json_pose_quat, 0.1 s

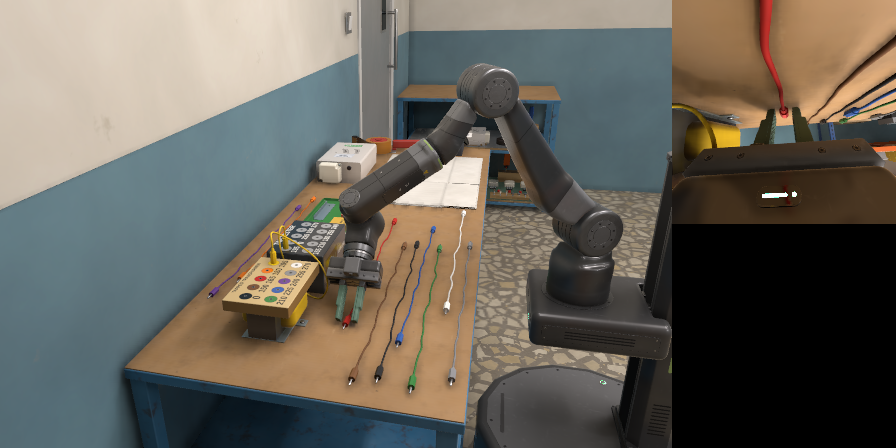R 551 379 15, 0 77 -64, -100 0 0, 23. Base. Camera 289 1344 628, 26 -89 -38, -96 -27 -3
{"arm": {"position": [0.551, 0.379, 0.015], "rotation": [0.299, -0.641, 0.640, 0.300], "gripper": 0.023}, "base": [0.000, 0.000, 0.000]}

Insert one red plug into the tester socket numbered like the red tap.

{"arm": {"position": [0.551, 0.378, 0.013], "rotation": [0.299, -0.641, 0.640, 0.299], "gripper": 0.000}}
